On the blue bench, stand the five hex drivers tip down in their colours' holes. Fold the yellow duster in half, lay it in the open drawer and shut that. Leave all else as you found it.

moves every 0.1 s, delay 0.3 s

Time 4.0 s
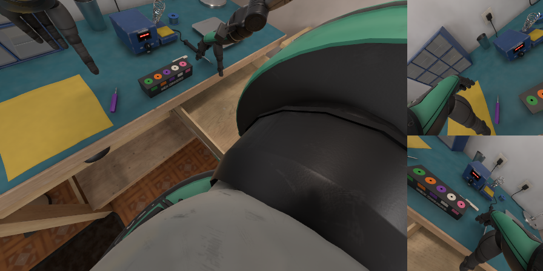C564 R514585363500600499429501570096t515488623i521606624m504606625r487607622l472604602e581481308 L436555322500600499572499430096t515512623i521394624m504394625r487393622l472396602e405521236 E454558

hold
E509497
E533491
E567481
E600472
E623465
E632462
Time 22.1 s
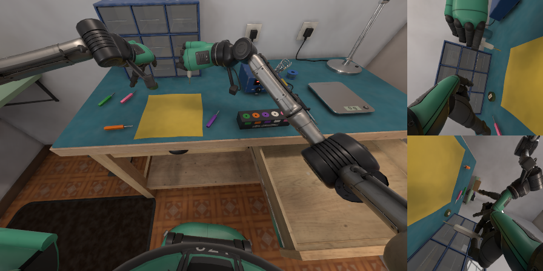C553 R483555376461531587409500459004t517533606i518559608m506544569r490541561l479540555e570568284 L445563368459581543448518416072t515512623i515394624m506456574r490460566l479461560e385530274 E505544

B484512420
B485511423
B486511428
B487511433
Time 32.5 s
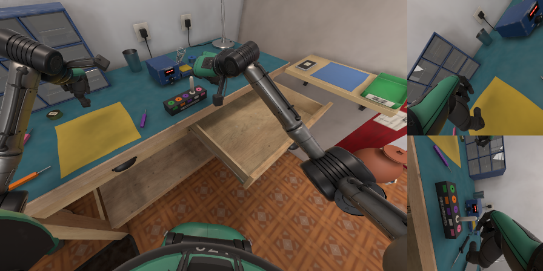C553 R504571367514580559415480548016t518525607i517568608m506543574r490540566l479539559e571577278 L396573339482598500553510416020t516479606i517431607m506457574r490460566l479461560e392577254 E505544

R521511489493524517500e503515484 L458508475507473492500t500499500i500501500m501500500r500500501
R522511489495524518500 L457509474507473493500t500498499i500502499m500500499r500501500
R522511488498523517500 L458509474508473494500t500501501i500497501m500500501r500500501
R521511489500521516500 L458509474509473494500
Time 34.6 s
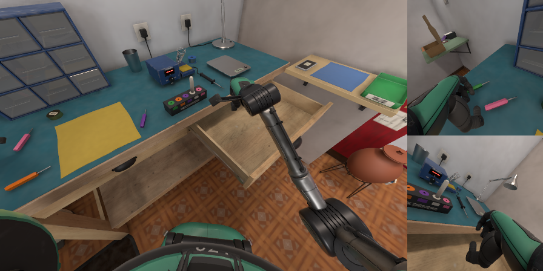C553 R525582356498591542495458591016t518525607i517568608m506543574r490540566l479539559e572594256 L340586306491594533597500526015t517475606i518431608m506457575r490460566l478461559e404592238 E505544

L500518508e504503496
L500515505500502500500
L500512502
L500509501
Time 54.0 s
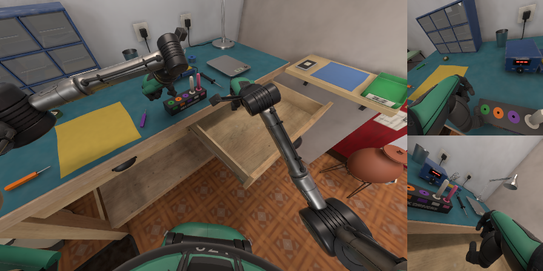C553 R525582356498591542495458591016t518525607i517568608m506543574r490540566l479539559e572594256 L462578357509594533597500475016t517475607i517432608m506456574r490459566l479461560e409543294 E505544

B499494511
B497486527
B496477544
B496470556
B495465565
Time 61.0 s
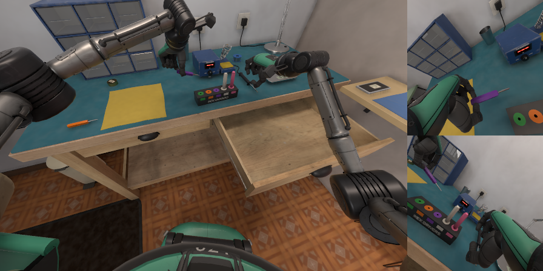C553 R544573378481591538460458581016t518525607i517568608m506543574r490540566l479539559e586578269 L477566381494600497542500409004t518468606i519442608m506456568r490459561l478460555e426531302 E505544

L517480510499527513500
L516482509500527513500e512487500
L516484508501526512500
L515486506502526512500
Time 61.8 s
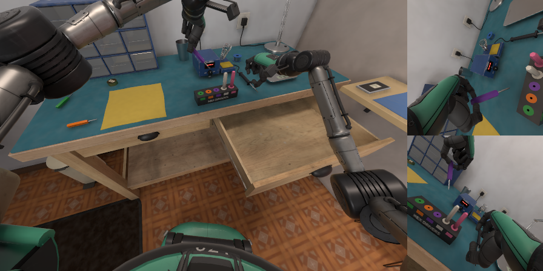C553 R544573378481590538460457581016t518525607i517568608m506543574r490540566l479539559e586578269 L489551389461591512470500405004t518468606i519442608m506456568r490459561l478460555e438521303 E505544

L514495499508527510500e487499499
L512496498509527509500e481500497
L512497496509526508500
L511500495510526508500
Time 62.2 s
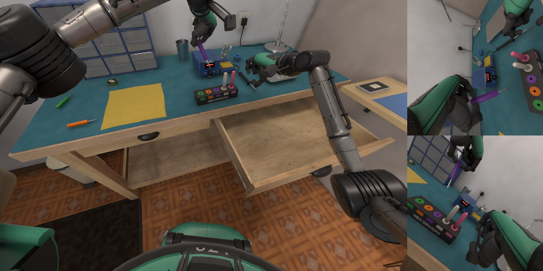C553 R544573378481590538460457581016t518525607i517568608m506543574r490540566l479539559e586578269 L495548391456582537435500424004t518468606i519442608m506456568r490459561l478460555e435521303 E505544

L511501495511527507500
L510502494512527505500
L510504493512526504500
L509506492512526503500e477509493
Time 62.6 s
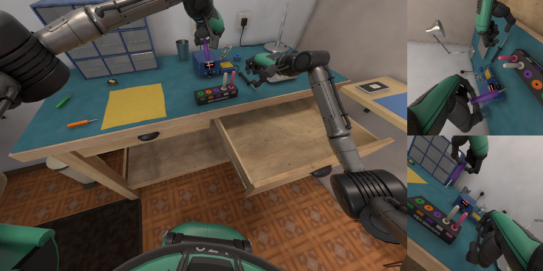C553 R544573378481590538460457581016t518525607i517568608m506543574r490540566l479539559e586578269 L500547390467569564411499455004t518468606i519442608m506456568r490459561l478460555e426523301 E505544

L509508491512527502500e478509492
L509510490512527500500e481511493
L509512489512527499500
L508514490512525498500
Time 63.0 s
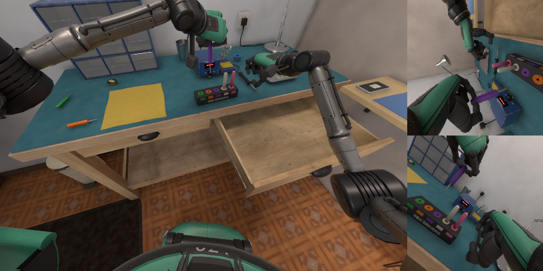C553 R544573378481590538460457581016t518525607i517568608m506543574r490540566l479539559e586578269 L506549387493555583400499492004t518468606i519442608m506456568r490459561l478460555e417528298 E505544

L507512492511523497500
L506511493509520497500e497537496
L505510493508517497500e502543496
L503511495506513497500
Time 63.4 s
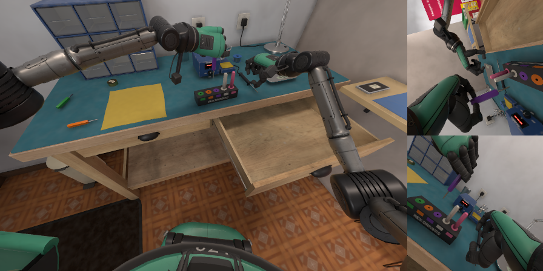C553 R544573378481590538460457581016t518525607i517568608m506543574r490540566l479539559e586578269 L511554383529538588405499532004t518468606i519442608m506456568r490459561l478460555e411534296 E505544

L502512497504508498500
L501511498
L500506499
hold
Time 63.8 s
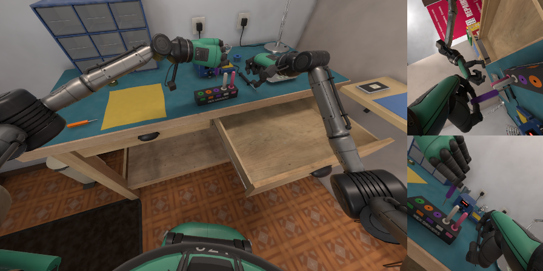C553 R544573378481590538460457581016t518525607i517568608m506543574r490540566l479539559e586578269 L513559381544530584411500546004t518468606i519442608m506456568r490459561l478460555e412549294 E505544

hold
L500499500
hold
hold
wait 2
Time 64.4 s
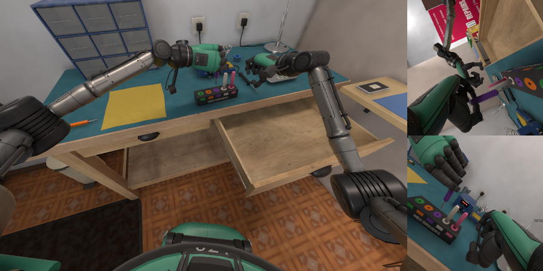C553 R544573378481590538460457581016t518525607i517568608m506543574r490540566l479539559e586578269 L513560381544530584411500546004t518468606i519442608m506456568r490459561l478460555e412550294 E505544

hold
R499500500
R498500500
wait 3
L502507503496501500500
L503514506493501501500
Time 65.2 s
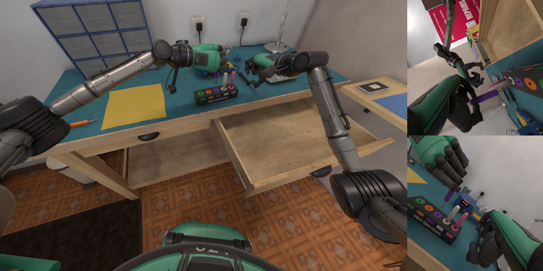C553 R544573378481590538460457581016t518525607i517568608m506543574r490540566l479539559e586579269 L513560381544530584411500546004t518468606i519442608m506456568r490459561l478460555e412550294 E505544

L502514505
L500509502
L500506500
L500505499
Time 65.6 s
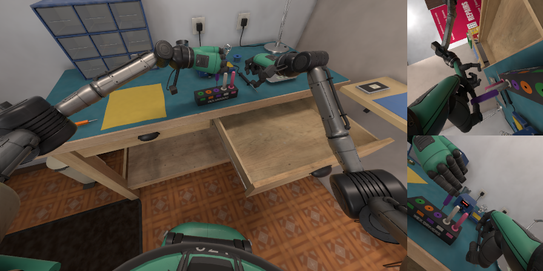C553 R544574378481590538460457581016t518525607i517568608m506543574r490540566l479539559e586579269 L514565382545536582412502547004t518468606i519442608m506456568r490459561l478460555e415551295 E505544

L500505499
L500504500
hold
hold
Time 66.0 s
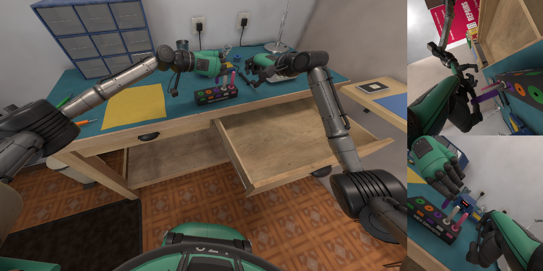C553 R544573378481590538460457581016t518525607i517568608m506543574r490540566l479539559e586579269 L514567382545536582412502547004t518468606i519442608m506456568r490459561l478460555e415553295 E505544

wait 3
L500504500499500500500
L500508500
L500510500
L500509500
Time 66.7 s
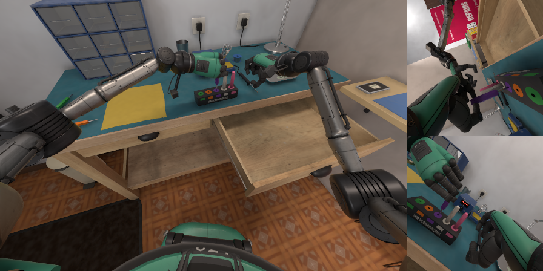C553 R544573378481590538460457581016t518525607i517568608m506543574r490540566l479539559e586579269 L514568382545536582412502547004t518468606i519442608m506456568r490459561l478460555e416553294 E505544

L500508500
L500508500e499500500
L499505500499499500500e499499500
L499502500t501499500r500500499e499500500
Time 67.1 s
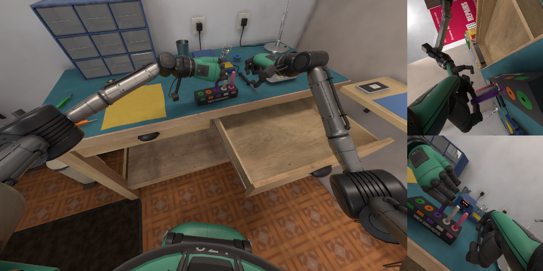C553 R544573378481590538460457581016t518525607i517568608m506543574r490540566l479539559e586579269 L514573382545536582412502547004t518468606i519442608m506456568r490459561l478460555e416556294 E505544

L500499499500500500500t501500500i500501500r500500499
L500500499t500501500i500499500r500500501
Lt499502500r500500501
Lt499502500i500498500
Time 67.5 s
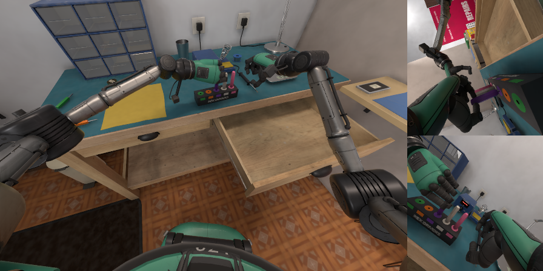C553 R544573378481590538460457581016t518525607i517568608m506543574r490540566l479539559e586578269 L514574382544537582412502547004t518468607i519442609m506456568r490459561l478460555e416555294 E505544

Lt500503500i500497500
Lt500505500i499492500m500500501r500500501l500500501
Lt500503499i499493499m500500503r500500502l500501502
Lt500500499i499496499m500500504l500501503
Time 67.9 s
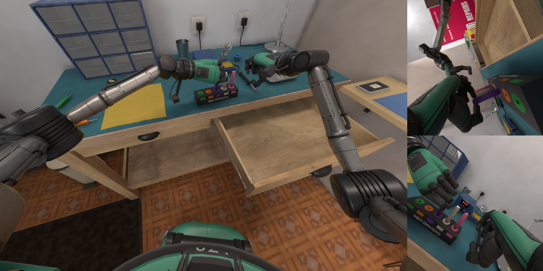C553 R544573378481590538460457581016t518525607i517568608m506543574r490540566l479539559e586578269 L514574382544537582412502547009t517472607i519439609m506456568r491459562l478460555e416555294 E505544

Lt500499500m500500504r500500502
Lr500500502
Lm500500502l501500501
Lr500500502
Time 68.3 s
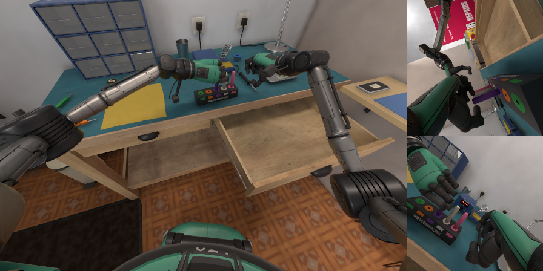C553 R544573378481590538460457581016t518525607i517568608m506543574r490540566l479539559e586578269 L514574382544537582412502547013t518473606i518433608m506456572r491459564l478461558e416555294 E505544

hold
Ll500500501
hold
Le504508498
L500499500e508518496
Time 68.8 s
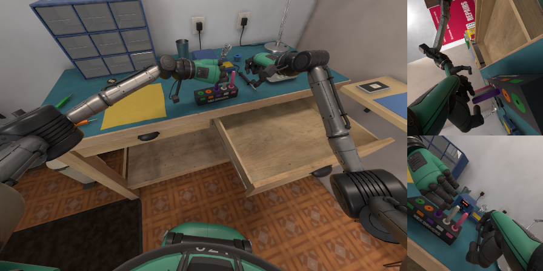C553 R544573378481590538460457581016t518525607i517568608m506543574r490540566l479539559e586578269 L514574382544537582412502547013t518473606i518433608m506456574r491459566l479461559e416555294 E505544

Le511523494
Le512524494
L499499501e514523493
Le516523493
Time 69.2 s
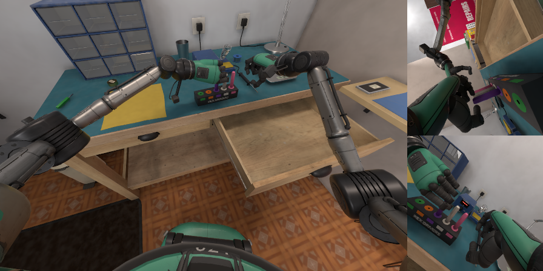C553 R544573378481590538460457581016t518525607i517568608m506543574r490540566l479539559e586579269 L514574382544537582412502547013t518473606i518433608m506456574r491459566l479461560e419562292 E505544

Le519522492
L499500500e521522492
Le517515494
hold
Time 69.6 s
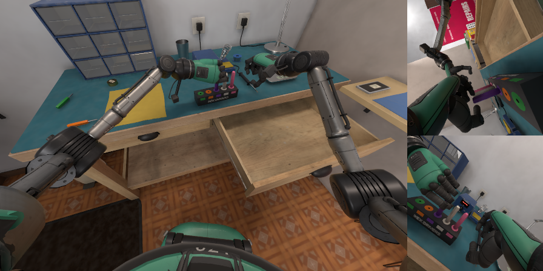C553 R544573378481590538460457581016t518525607i517568608m506543574r490540566l479539559e586579269 L514574382545537581412503547013t518473606i518433608m506456574r491459566l479461560e426572290 E505544

hold
hold
L500490500t499502500i499498500
L499481500500499500500
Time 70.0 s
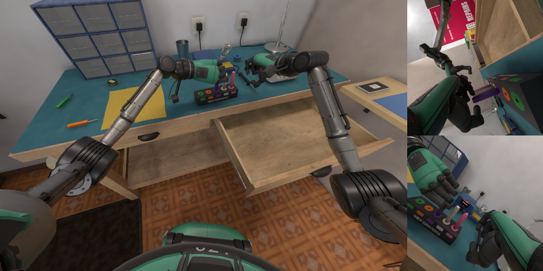C553 R544573378481590538460457581016t518525607i517568608m506543574r490540566l479539559e586579269 L514574382545537581412503547013t518473606i518433608m506456574r491459566l479461560e430575288 E505544

L493475497499496501500t500501500
L485476493496493502500
L472485489491487503500
L459497485487480504500
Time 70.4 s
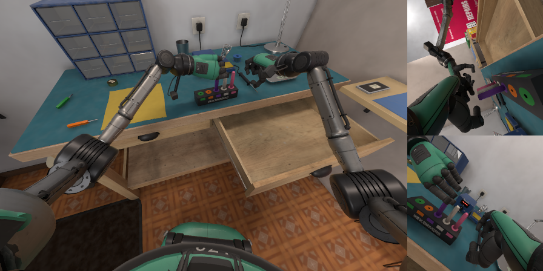C553 R544574378481590538460457581016t518525607i517568608m506543574r490540566l479539559e586579269 L513568382542538582411502545016t517475606i517432608m506456574r491459566l479461560e428573289 E505544

L452504483485477504500
L450505483485476503500
L450507484484476502500
L449507484483475501500
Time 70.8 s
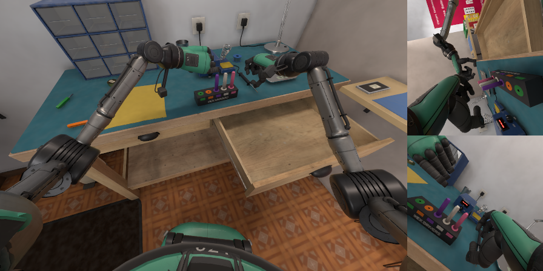C553 R544573378481590538460457581016t518525607i517568608m506543574r490540566l479539559e586579269 L496565377519553583402503520015t517474606i517431608m506456574r491459566l479461560e416572285 E505544

L449507484483475499500
L448508485483475497500
L448508485484476496500
L448507485484476495500e482498484
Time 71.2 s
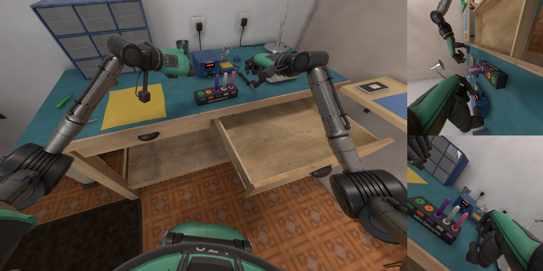C553 R544573378480590538460457581016t518525607i517568608m506543574r490540566l479539559e586579269 L473569369490571570401502484015t517474606i517431608m506456574r491459566l479461560e404570279 E505544

L447508485484476493500
L447508486485476492500
L446508486486475491500
L446508485487475490500
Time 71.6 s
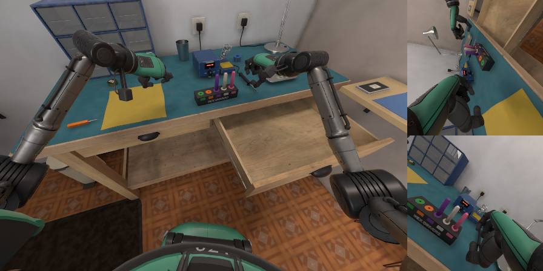C553 R544573378481590538460457581016t518525607i517568608m506543574r490540566l479539559e586579269 L448573361476587542416502447015t517474606i517431608m506456574r491459566l479461560e396569271 E505544

L445508485488476489500
L445508485489476487500
L445508485490476486500
L445509484491476486500
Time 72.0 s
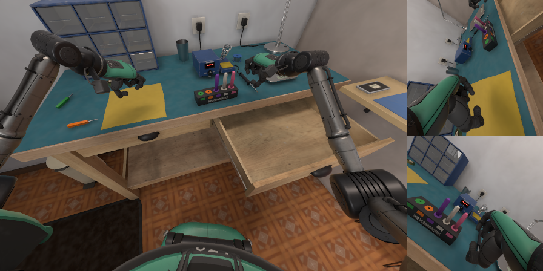C553 R544573378481590538460457581016t518525607i517568608m506543574r490540566l479539559e586579269 L428576354478595520437502423015t517474606i517431608m506456574r491459566l479461560e387566261 E505544

L444509484493476486500e495506474
L444509484495476485500e500512477
L444509483496476485500e503514479
L444509483497476485500
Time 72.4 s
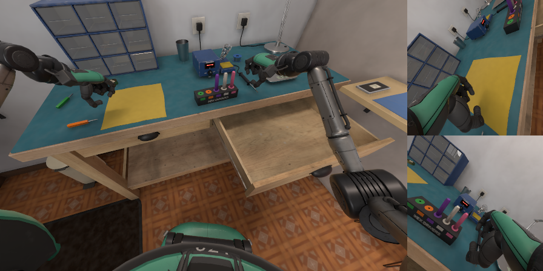C553 R544573378481590538460457581016t518525607i517568608m506543574r490540566l479539559e586579269 L405580347495600503468502405015t517474606i517431608m506456574r491459566l479461560e383566249 E505544

L446508483498477485500
L451509484499479486500
L458508486500482489500
L465507488501485491500
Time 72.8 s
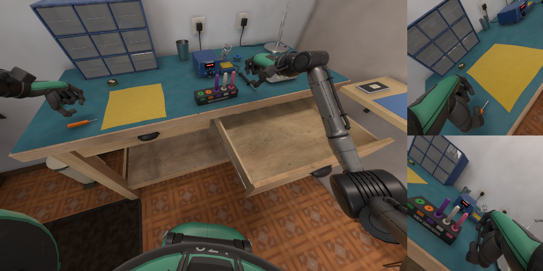C553 R544573378481590538460457581016t518525607i517568608m506543574r490540566l479539559e586579269 L382583340517598502503501400015t517474606i517431608m506456574r491459566l479461560e385573241 E505544

L473505491501488493500
L480504493501491495500
L489502496501495497500
hold
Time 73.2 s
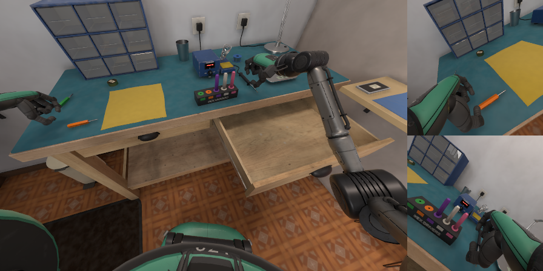C553 R544573378481590538460457581016t518525607i517568608m506543574r490540566l479539559e586579269 L368586335531595508526500403015t517474606i517431608m506456574r491459566l479461560e387576237 E505544

hold
hold
hold
L506509503
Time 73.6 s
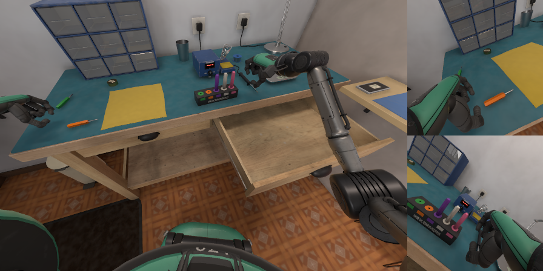C553 R544573378481590538460457581016t518525607i517568608m506543574r490540566l479539559e586579269 L365586334533594510530500405015t517474606i517431608m506456574r491459566l479461560e387577237 E505544

L512518506500499500500
L514522506500498500500
L512520505
L508517503500499500500
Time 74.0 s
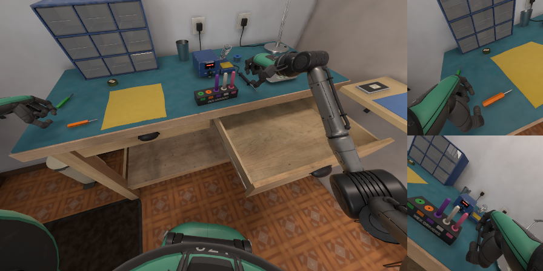C553 R544573378481590538460457581016t518525607i517568608m506543574r490540566l479539559e586579269 L368591336533594511531500405015t517474606i517431608m506456574r491459566l479461560e389579237 E505544

L505514502500499500500
L502511501
L501510500
hold
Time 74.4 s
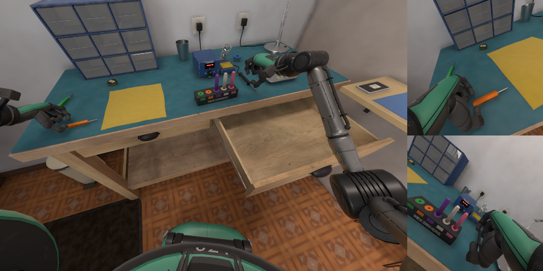C553 R544573378481590538460457581016t518525607i517568608m506543574r490540566l479539559e586579269 L371598337532594511533500406015t517474606i517431608m506456574r491459566l479461560e392582235 E505544

hold
L500499500
Lt500495500i500505500
hold
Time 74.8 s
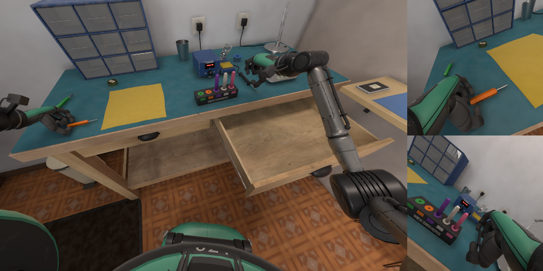C553 R544573378481590538460457581016t518525607i517568608m506543574r490540566l479539559e586579269 L371600337532594511533500406015t517474606i517432608m506456574r491459566l479461560e392583235 E505544

Li500505500
Li500505500
Lt500499500i501505500
Lt500498500i501505500
L500500500t500497500i501505500
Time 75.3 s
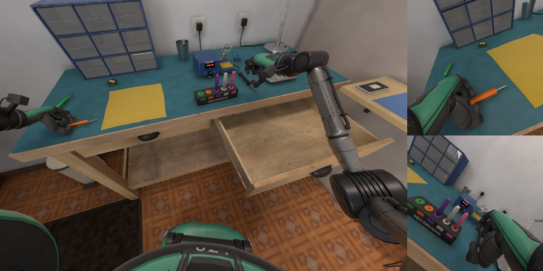C553 R544573378481590538460457581016t518525607i517568608m506543574r490540566l479539559e586579269 L371600337532594511533500406007t517469607i518438608m506456574r491459566l479461560e392583235 E505544

Lt500496500i500505500
Lt500500499i500502499m500500499r499500499l500500499
Lt500499498i500502498m500500497r499500497l500500498
Ll500500497
Lt501497499i501503499m500500497r500500497
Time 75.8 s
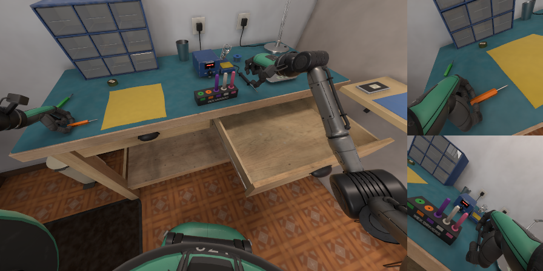C553 R544573378481590538460457581016t518525607i517568608m506543574r490540566l479539559e586579269 L371600337532594511533500406004t517468607i518442609m507456574r490459566l479461560e392583235 E505544

Lm500500497r500500497l501499498
hold
hold
R503499491498501499500 L500492500
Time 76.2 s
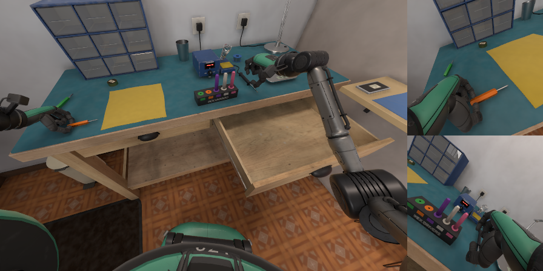C553 R544573378481590538460457581016t518525607i517568608m506543574r490540566l479539559e586579269 L371600337532594511533500406003t518467606i519442608m507456570r490460562l479460556e392583235 E505544

R507498481497502498500 L502483500500501501500
R511497472495503497500 L511477501499505503500
R513496465493503497500 L523477501498510505500
R515495457492503497500 L539479503498516509500
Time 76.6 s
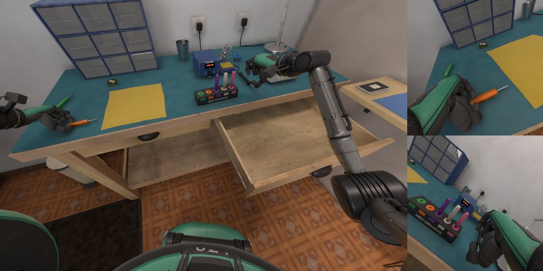C553 R545573374482591536461460583016t518525607i517568608m506543574r490540566l479539559e588579267 L372597337532594511532500405003t518467606i519442608m507456569r490460562l479460556e392582235 E505544

R517494452491504497500 L551481504498521513500
R519494449490504496500 L558481505499524515500
R519494448489504496500 L559481504500525515500
R518495448489504497500 L559482503501526514500
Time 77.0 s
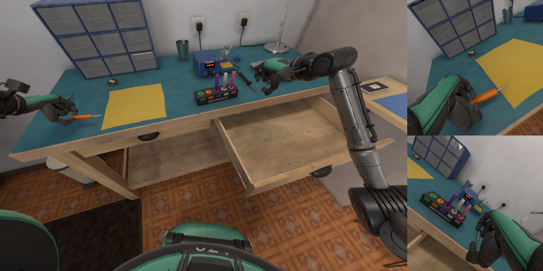C553 R552571357488595528464470588016t518525607i517568608m506543574r490540566l479539559e596580259 L386588338521598502511500401003t518467606i519442608m507456569r490460561l479460556e388578238 E505544

R518495450489504497500 L559482503503526514500
R517495453490504497500 L560482503504525514500
R516495457491504497500 L560482503506525513500
R514496464492503498500 L559482502507525512500
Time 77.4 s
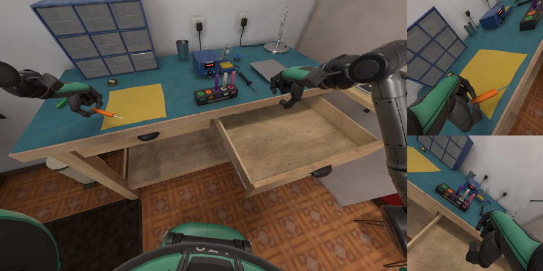C553 R560570334495599515468484594016t518525607i517568608m506543574r490540566l479539559e605579249 L410581340499600500474500403003t518467606i519442609m507456569r490460561l479460556e384570245 E505544

R511497470492502498500 L558482502508526512500e509495531
R509498476494502498500 L558482502510526511500e515501533
R507498482496502499500e507495491 L559483502511526510500e519504533
R504499490497501500500e506495494 L558483501511525509500e522505532
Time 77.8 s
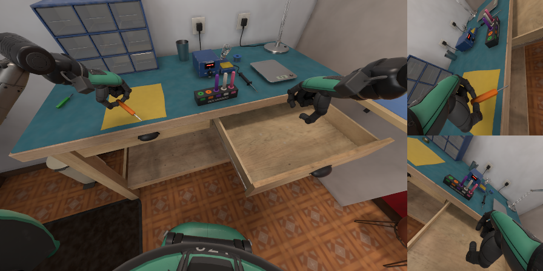C553 R566568317499600503473497596016t518525607i517568608m506543574r490540566l479539559e610576241 L437572342480597515437499422003t518467606i519442609m507456569r490460561l479460556e385565257 E505544

R502499496 L557482501512525508500
L556482501513525507500
L556483501514526506500
L556483501514526504500
